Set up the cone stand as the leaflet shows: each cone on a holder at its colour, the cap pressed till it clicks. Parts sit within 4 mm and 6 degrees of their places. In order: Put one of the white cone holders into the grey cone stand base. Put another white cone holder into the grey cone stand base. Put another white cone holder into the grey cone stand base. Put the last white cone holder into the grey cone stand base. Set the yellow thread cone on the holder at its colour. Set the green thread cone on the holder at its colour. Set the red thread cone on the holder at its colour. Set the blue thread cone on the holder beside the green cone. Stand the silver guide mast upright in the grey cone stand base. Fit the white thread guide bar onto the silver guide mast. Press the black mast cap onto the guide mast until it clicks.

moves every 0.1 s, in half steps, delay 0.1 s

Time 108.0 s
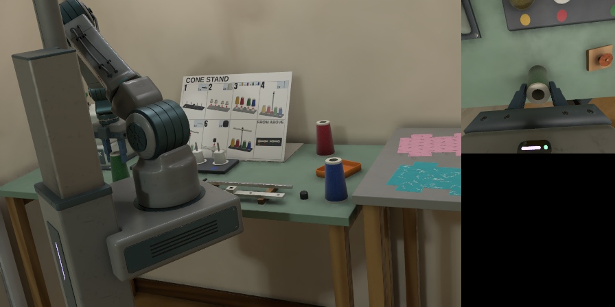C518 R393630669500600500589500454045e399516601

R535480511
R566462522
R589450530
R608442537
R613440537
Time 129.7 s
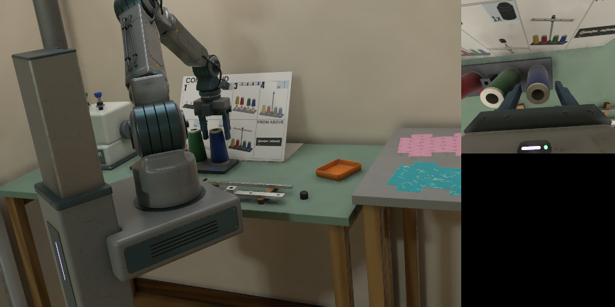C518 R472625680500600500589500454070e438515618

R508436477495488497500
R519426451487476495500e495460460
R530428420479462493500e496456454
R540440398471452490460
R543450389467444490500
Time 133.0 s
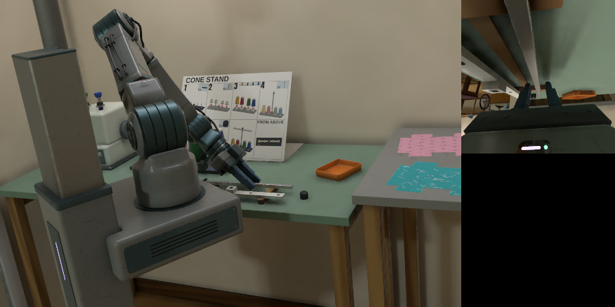C518 R499646621563571468545500589030e421528623

Re500502500
hold
R500498500500500500470
hold
hold
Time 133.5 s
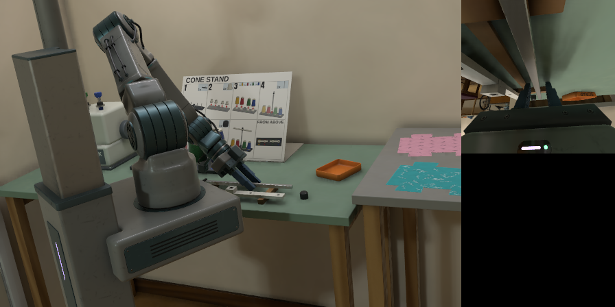C518 R499646621563571468545500589029e420529624

hold
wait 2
R501482498
R496462502502500501500
R479440520507500511500
R456428540513500526500
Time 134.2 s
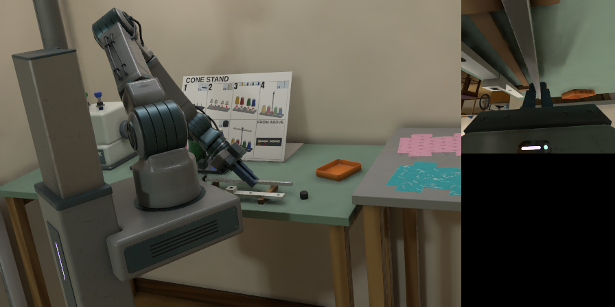C518 R499643621562571468545500589009e421525621

R435430562518500540500
R419438576523500548500
R410444589526500554500
R405448593529500558500
R404450595531500559500
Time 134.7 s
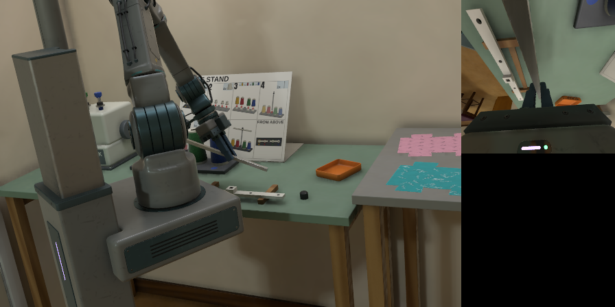C518 R482627637535592482545500589009e440500603

R401450596529500558500e566476466
R400448595528500560500e558488480
R401448596530500561500
R404448599530502561500
R409448602531500559500
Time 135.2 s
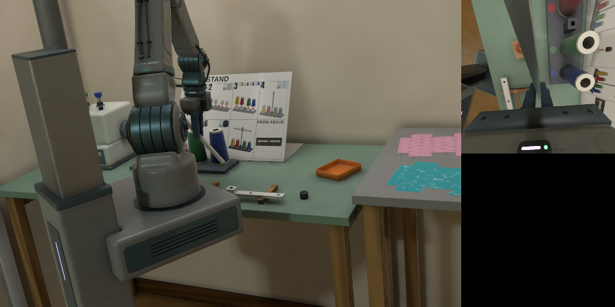C518 R458614660487599507545500589009e456494594

R414454610531500559500
R426462612529500558500e569544544
R457480607521502547500
R487500594516502532500
R505512567511502520500
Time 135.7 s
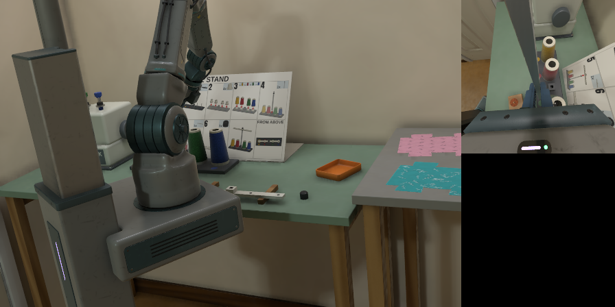C518 R439603687444578528545500589009e471502602

R507512543506500513500
R504506521
hold
hold
hold
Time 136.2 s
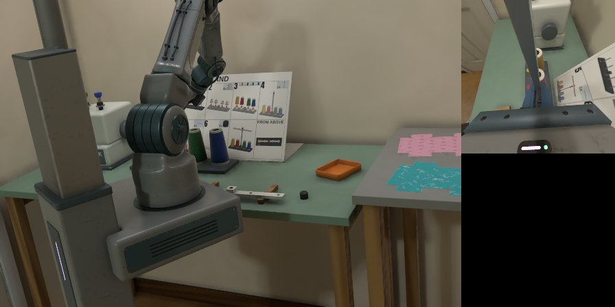C518 R440605697437571531545500589009e478510609

hold
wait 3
R501502498
R501506498502500501500
R501508498
R501508498502500501500
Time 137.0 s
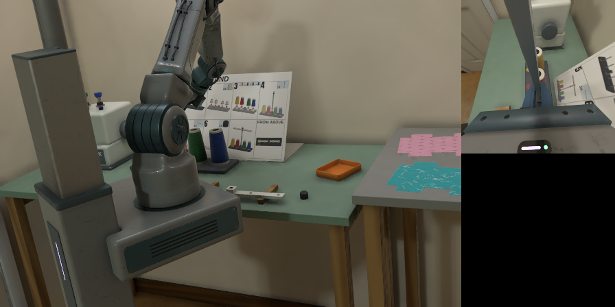C518 R440606697437570532545500589009e478511609

R499508497
R499508497
R500510500
R500510500
R500508500
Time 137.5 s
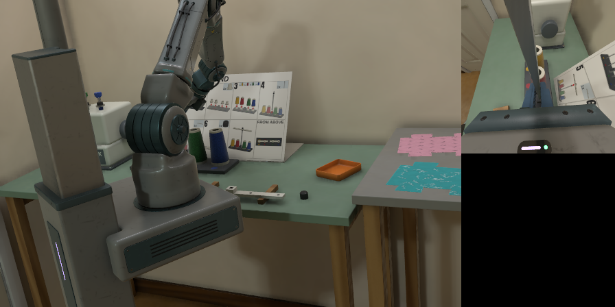C518 R440608697436570532545499589009e479512610

R501504498
hold
hold
R501508498
R501518498
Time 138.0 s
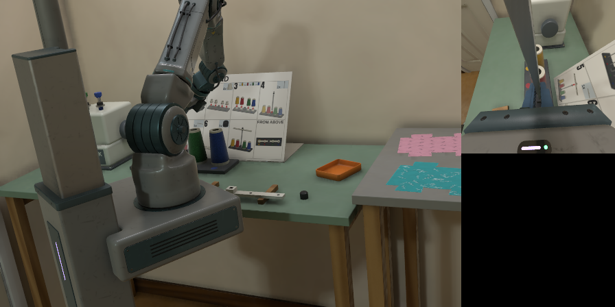C518 R440609697436570532545499589009e480512610

R500530500
R500534500
R500532500
R501526498500500500521
R501514498
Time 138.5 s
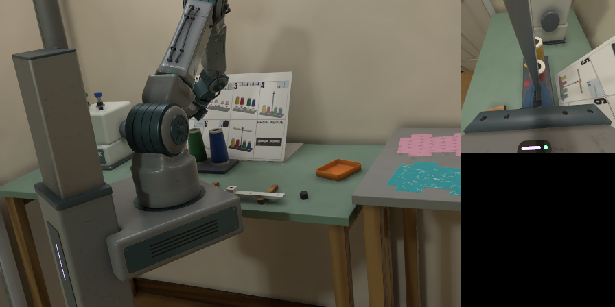C518 R440617697436570532545499589009e482516613

hold
hold
hold
hold
hold
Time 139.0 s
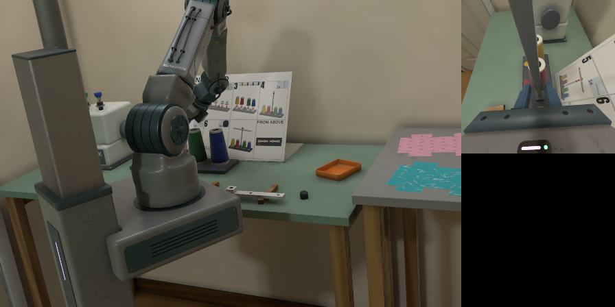C518 R440618697436570532545499589030e483517613

R501498498
R510486494
R525472484500502500514
R543450462492512498500
R552436438482526494500e468422431
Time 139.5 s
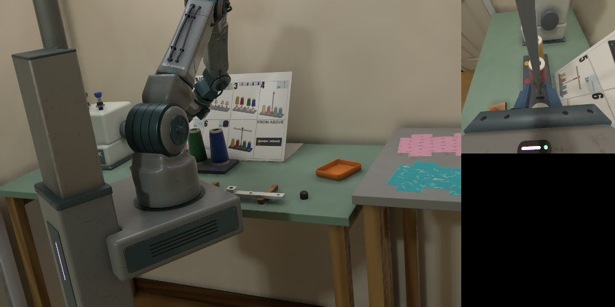C518 R443615694437570533546500589030e483515611

R552430417473540491500e444404413
R549438403467548490500e431408407
R546464400463552488500
R547492398463554488500
R546526400461556487500
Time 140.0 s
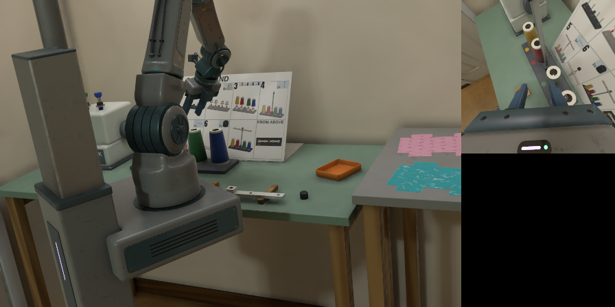C518 R456601672456583534576515563044e471495591

R546550400460556489500
R543572400460554489500
R544582399461554487500
R546586395461554487500
R546582392461556487500
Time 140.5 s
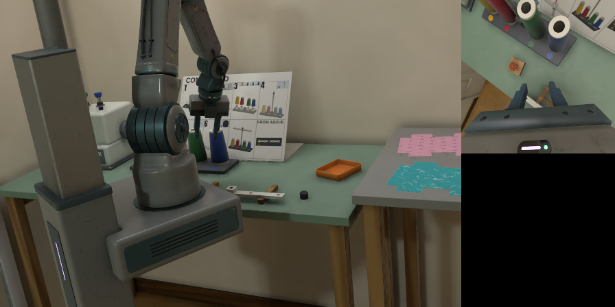C518 R467616647478596520597519515044e463490585

R547574386461554487500
R546562384461554487500
R544548391466548487500e479518536
R539536405471542490500e480518535
R526526430479530493500e487516527
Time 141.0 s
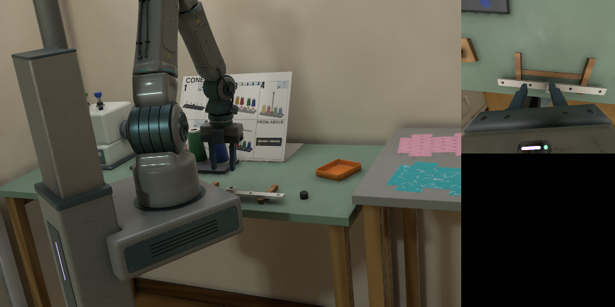C518 R478632619492600496594506466044e460494593

R516516456485518494500e494512519
R507508479492508498500e496506511
Re497502505
hold
hold
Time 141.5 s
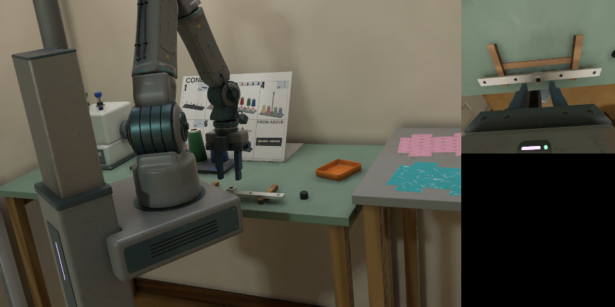C518 R481635611493599488589501454044e458496597

hold
R501512498
R501526498
R501536498
R500538500
R500530500
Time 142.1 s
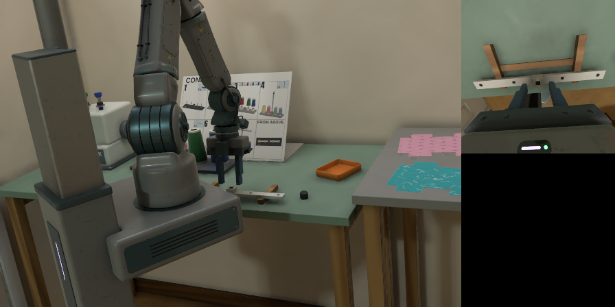C518 R481639611493599488589500455044e460499600

R500518500
hold
hold
hold
R500500500500500500468
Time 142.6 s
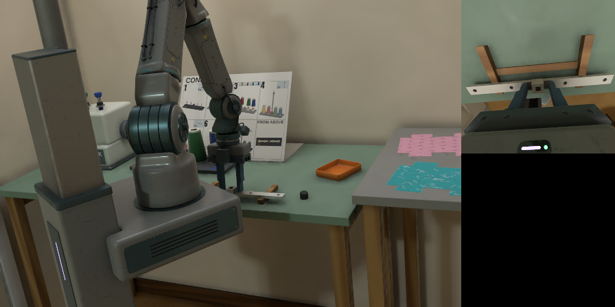C518 R481643611493599488589500455044e463502604

hold
hold
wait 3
R494486510
R488470525
R477442549
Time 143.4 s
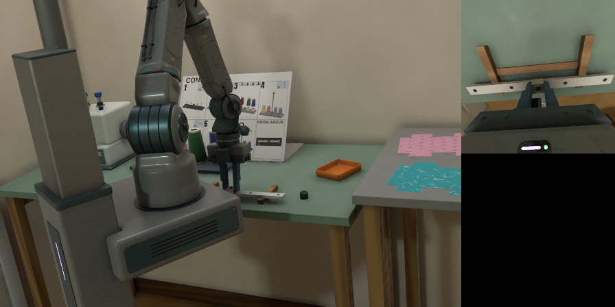C518 R481643612493599488589501454023e462501603

R468420567
R462406582
R458402584
R458402584
R458402584
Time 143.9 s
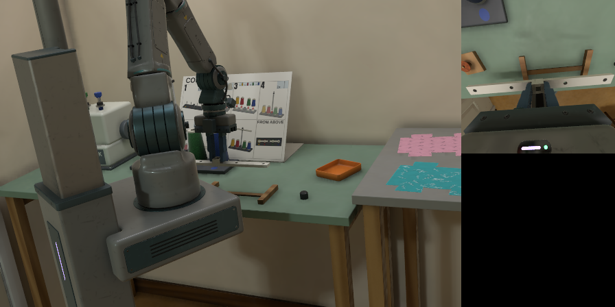C518 R473623628493599488589500455023e449494593

R460404585
R459406587
R459406587500498500500
R456404588
R456404588e480512519
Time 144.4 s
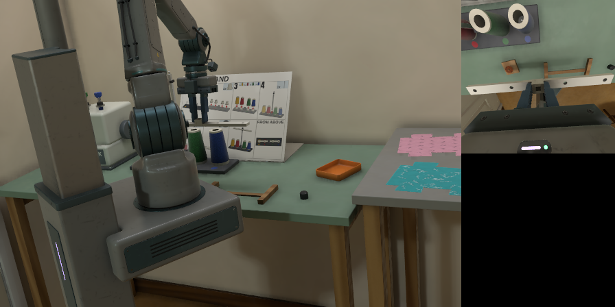C518 R463599650494599487589500455023e443491589

R459406587e480516527
R458408589e481522537
R457410591
R454414591
R455422594
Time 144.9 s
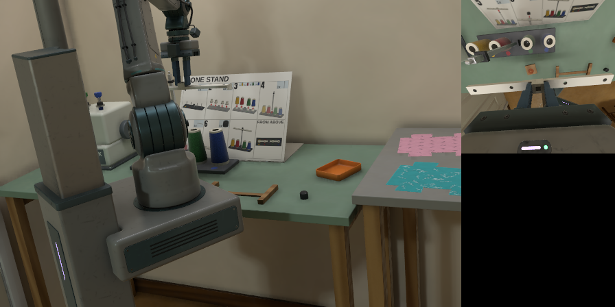C518 R452574672494599487589500455023e439496596

R457444591
R461470584
R470494564
R482506543
R491508520
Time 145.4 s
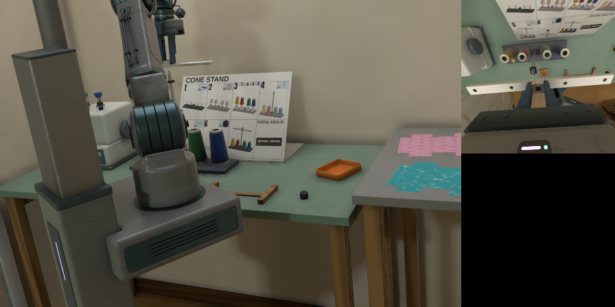C518 R442562693494599487589499455023e438510614

hold
hold
hold
hold
hold
